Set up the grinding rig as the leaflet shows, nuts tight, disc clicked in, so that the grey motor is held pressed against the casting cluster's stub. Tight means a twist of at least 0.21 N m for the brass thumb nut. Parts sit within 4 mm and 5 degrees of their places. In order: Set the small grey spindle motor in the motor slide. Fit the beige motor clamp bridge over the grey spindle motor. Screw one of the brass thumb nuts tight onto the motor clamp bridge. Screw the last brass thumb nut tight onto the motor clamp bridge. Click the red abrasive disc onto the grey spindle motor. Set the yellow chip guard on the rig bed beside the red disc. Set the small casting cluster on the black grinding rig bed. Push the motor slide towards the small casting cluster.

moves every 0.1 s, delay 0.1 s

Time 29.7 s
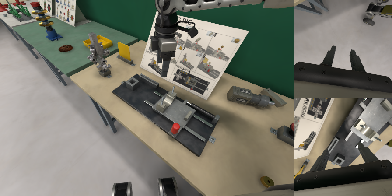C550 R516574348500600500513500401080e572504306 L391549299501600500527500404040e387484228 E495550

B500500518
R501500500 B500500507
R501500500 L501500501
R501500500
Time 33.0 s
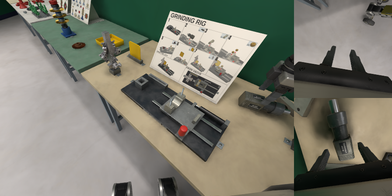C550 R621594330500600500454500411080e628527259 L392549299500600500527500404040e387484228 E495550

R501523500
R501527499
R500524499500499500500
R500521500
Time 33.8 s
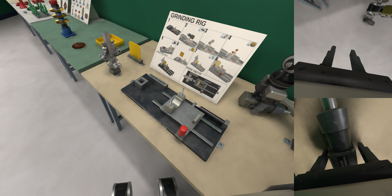C550 R621609330500600500455500411080e627528263 L392549299500600500527500404040e387484228 E495550

R500500500500500500460
R500500500500500500460
R500500500500500500460
R500500500500500500460
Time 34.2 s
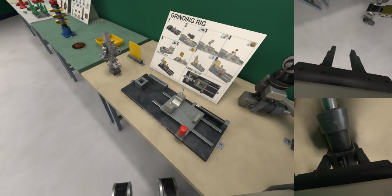C550 R621609330500600500455500411056e627528263 L392549299500600500527500404040e387484228 E495550

R500498500500500500490
R500491500500500500490
R500482500500500500490
R499470502
R499461501
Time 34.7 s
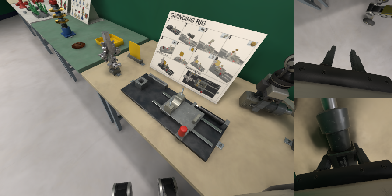C550 R621607329500600499455499411056e627528261 L391549299500600500527500404040e387484228 E495550

R500465501
R500476501
R499487500
hold
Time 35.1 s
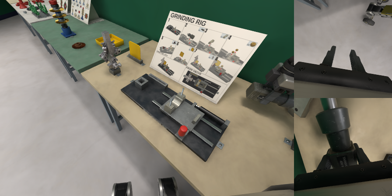C550 R621595329500600499455499411056e628527259 L391549299500600500527500404040e387484228 E495550

hold
R500496500
R499495499500499499500
R493490494500495499500
R485484486500489499500
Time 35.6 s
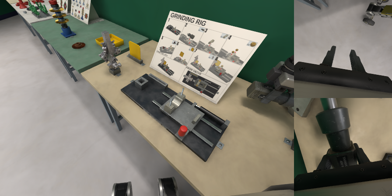C550 R621594329500600500455499411056e628527258 L391549299500600500527500404040e387484228 E495550

R474479475500480500500
R465477468500471500500
R458479464500463500500
R454482463500457500500
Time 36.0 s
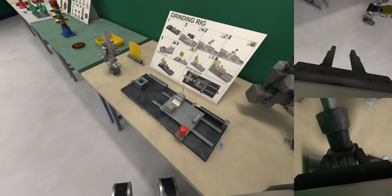C550 R612589321500600500477500403056e630530250 L391549299500600500527500404040e387484228 E495550

R453486464500454500500
R453488466500453500500
R453487473499453500500
R452485482500453500500
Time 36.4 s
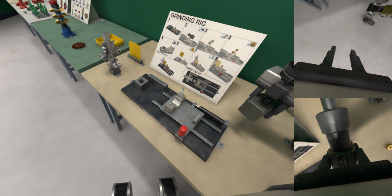C550 R593583306500600501542501409056e630532244 L391549299500600500527500404040e387484228 E495550

R451483493500453500500
R450481502500453500500
R450478512501453500500e482470553
R449477520501453500500e476467555
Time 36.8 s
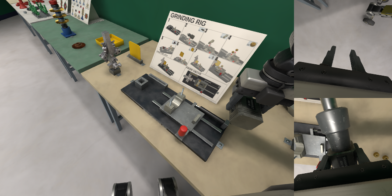C550 R572577300500600500591500459056e628526258 L391549299500600500527500404040e387484228 E495550

R449483525501453500500e468470555
R450494525501454501500e464479550
R457510523501459501500e468492541
R465522520501466501500e471502534
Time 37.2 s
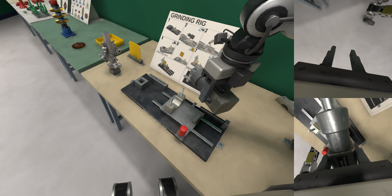C550 R551571308500600500596500530056e615514281 L392549299500600500527500404040e387484228 E495550

R476523515501476501500e479505523
R486517509501486501500e488507513
R494508504501494501500e495504505
hold
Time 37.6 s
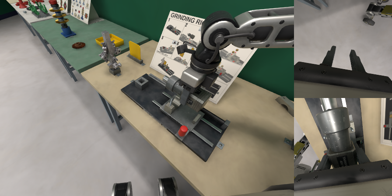C550 R537582316500600500571501570056e605516293 L392549299500600500527500404040e387484228 E495550

R500496501501500500500
R500495500
R500496500501500501500
R499497499
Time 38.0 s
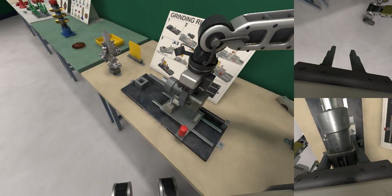C550 R537583316500600500570500571056e604516293 L392549299500600500527500404040e387484228 E495550

R499500498
R499506499
R500512500
R500515500
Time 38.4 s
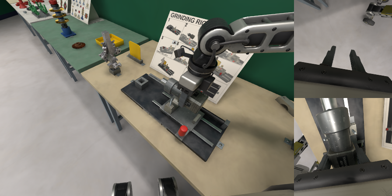C550 R536584316499600501570500571056e604517293 L392549299500600500527500404040e387484228 E495550

R499516500
R499517500
R500517499e496506503
R500512499e497503502
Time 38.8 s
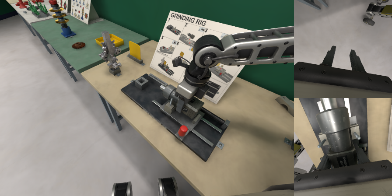C550 R536594316499600501570500571056e604521295 L392549299500600500527500404040e387484228 E495550

R499506500e499503501
R500501500e499502500
Re499499501
hold
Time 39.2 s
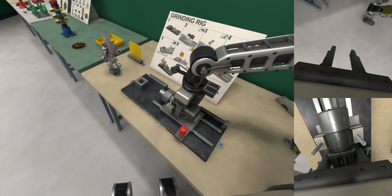C550 R536599316499600500570500571056e603523296 L392549299500600500527500404040e387484228 E495550

hold
R500500500501500500520
hold
hold
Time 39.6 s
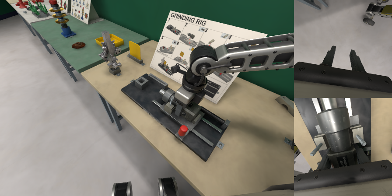C550 R536599316500600501570500571064e602523296 L392549299500600500527500404040e387484228 E495550

hold
R500499499
R500489499
R501477499
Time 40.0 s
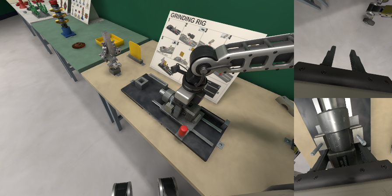C550 R536599316500600501570499571076e603523296 L392549299500600500527500404040e387484228 E495550

R504467498499499500500
R510463495499497500534
R524471488500492500500
R540482483500487500500e533499463
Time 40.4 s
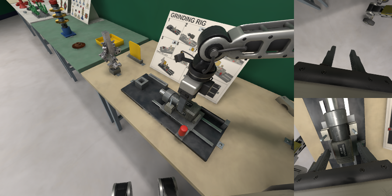C550 R538585315499600501569500573078e606518292 L392549299500600500527500404040e387484228 E495550

R552493486500485500500e539507452
R559501493500484499500e535515449
R561507502500486499500e528518451
R562511508500488499500
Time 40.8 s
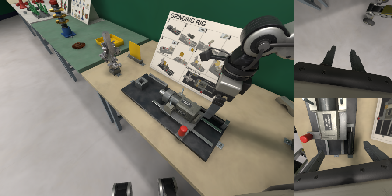C550 R559581310499600501552499586110e622521273 L392549300500600500527500404040e387484228 E495550

R562513510499488499500
R562514511499488499500
R561513511500489499500
R561513511501489499500
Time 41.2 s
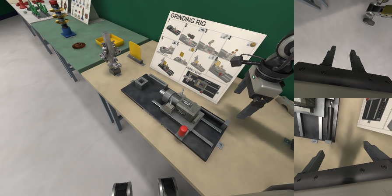C550 R583586313499600500537500593110e629528255 L392549299500600500527500404040e387484228 E495550

R562513511500488499500
R562513511500488499500
R561512512501488499500
R561512512501489499500
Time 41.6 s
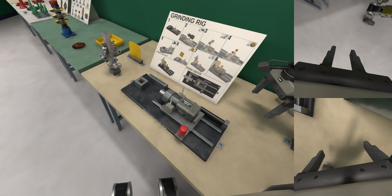C550 R610591318499600500520500598110e630531249 L392549299500600500527500404040e387484228 E495550

R561511512500489499500
R561510513500488499500
R559509513501489499500
R554507512501490499500e492495531 Le500501500
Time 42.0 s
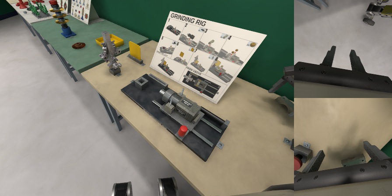C550 R640597324499600500500500600110e629530253 L392549299500600500527500404040e387484228 E495550

R541505510500492499500
R528501509501495498500
R514502504
hold
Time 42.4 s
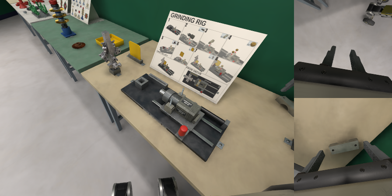C550 R658599328499600501489499599110e626529265 L392549299500600500527500404040e387484228 E495550

hold
hold
R500508501499499500500
R501516501
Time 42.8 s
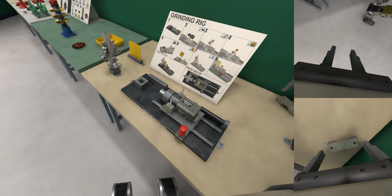C550 R659599328500600501488499599110e625529266 L392549299500600500527500404040e387484228 E495550

R501518500
R500517500500500499500
R500515500
R500513500
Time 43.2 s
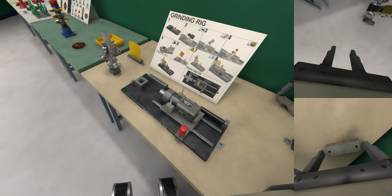C550 R660606328500600500487500599110e624531269 L392549299500600500527500404040e387484228 E495550

R500508500
hold
hold
R500499500500500500460
